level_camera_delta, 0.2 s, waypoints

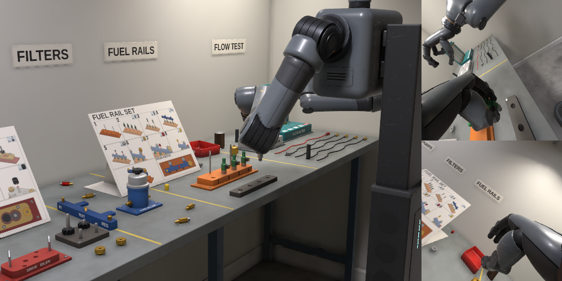R 181 310 2037, -57 78 27, -71 -62 33, 40, tips 17 18 123, 26 75 125, 6 75 125, -13 40 67. L 177 416 1783, -1 100 0, -42 0 -91, 22, tips 16 -28 123, 25 -65 124, 6 -68 124, -13 -41 58. Base. Camera 544, 0 21 98, 100 0 0

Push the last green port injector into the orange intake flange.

R500500500500500500499t500500500i500500500m500500500r500500500 L479499495500481500486t507458478i498523491m500522489r500499499 B500500500
